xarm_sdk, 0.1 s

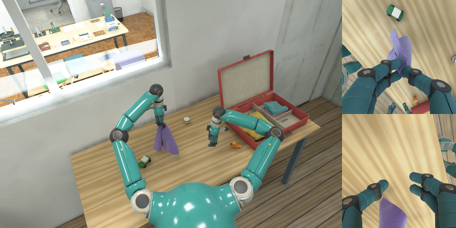R 471 -166 219, 1 17 -98, -100 1 -1, 35, tips 0 -27 145, 12 25 147, -12 26 147. L 517 119 377, 0 0 -100, 98 -21 0, 0, tips 0 12 145, 12 -2 147, -12 -2 146. Base. Camera -478 44 1334, 74 1 -67, -7 -99 -9
right.set_servo_cartesian([471.4, -165.7, 219.2, -179.5, 10.0, -90.4])
right.set_gripper_position(236)
right.move_thumb(0.0, -26.6, 145.3)
right.move_index(11.5, 25.4, 146.6)
right.move_middle(-11.5, 25.7, 146.6)
left.set_servo_cartesian([516.9, 119.4, 376.6, 179.8, -0.3, 77.7])
left.set_gripper_position(0)
left.move_thumb(0.0, 12.5, 145.0)
left.move_index(11.5, -2.5, 146.8)
left.move_middle(-11.5, -2.5, 145.9)
base.move(0.0, 0.0, 0.0)

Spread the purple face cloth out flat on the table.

right.set_servo_cartesian([472.4, -164.4, 217.4, -179.7, 12.5, -90.4])
right.set_gripper_position(238)
right.move_thumb(0.0, -26.7, 145.3)
right.move_index(11.5, 25.6, 146.6)
right.move_middle(-11.5, 25.4, 146.5)
left.set_servo_cartesian([513.6, 116.8, 376.7, 179.9, -0.5, 68.8])
left.move_thumb(0.0, -17.1, 127.1)
left.move_index(11.5, 22.4, 131.6)
left.move_middle(-11.5, 18.9, 132.4)
